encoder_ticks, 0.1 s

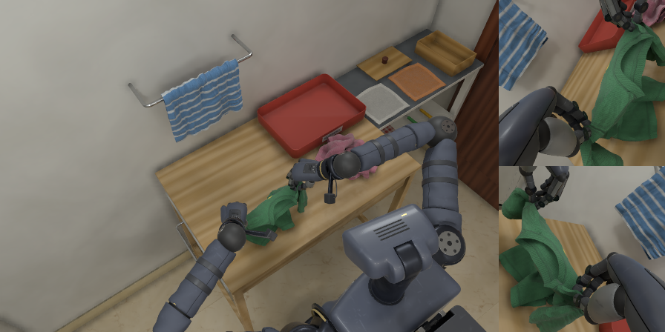R joints 112 45 -88 128 75 -67 50, 459 -63 1004, 18 0 -98, 77 62 14, 0, tips 15 45 122, 23 59 125, 3 59 125, -13 53 122, -28 54 109. L joints 112 63 -93 130 78 -62 38, 467 156 990, 17 -1 -98, -80 58 -14, 0, tips 17 -45 122, 22 -57 126, 5 -53 125, -13 -49 122, -28 -51 109. Torso joints 562. Base. Camera -82 372 2099, 52 -26 -81, -54 -84 -8
3318,2561,1041,3499,2901,1286,2615,0,15,45,122,23,59,125,3,59,125,-13,53,122,-28,54,109,3328,2760,993,3529,2940,1346,2476,0,17,-45,122,22,-57,126,5,-53,125,-13,-49,122,-28,-51,109,562,0,0,2048

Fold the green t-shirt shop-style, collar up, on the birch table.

3327,2561,1049,3500,2909,1278,2618,0,21,78,101,20,35,114,5,46,119,-13,52,121,-28,54,109,3338,2762,1002,3532,2952,1336,2473,0,21,-79,101,19,-31,114,5,-42,118,-13,-49,122,-27,-52,109,562,0,0,2048
